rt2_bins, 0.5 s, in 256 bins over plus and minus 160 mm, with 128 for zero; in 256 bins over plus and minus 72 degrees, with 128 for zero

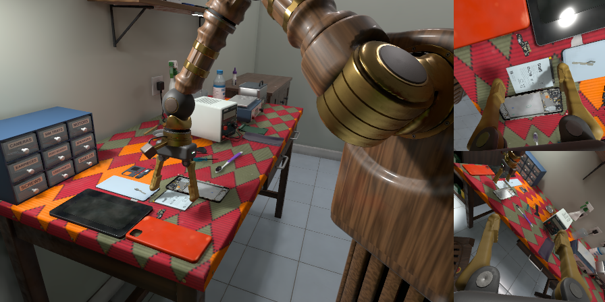R 382 -68 261, 37 84 -39, 91 -25 33, 100. L 378 411 35, -10 10 -99, 71 71 0, 95. Camera -210 549 401, 83 -39 -40, -40 -91 5

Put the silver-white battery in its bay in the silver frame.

0 128 128 128 128 128 128 0 127 129 115 128 128 128 12
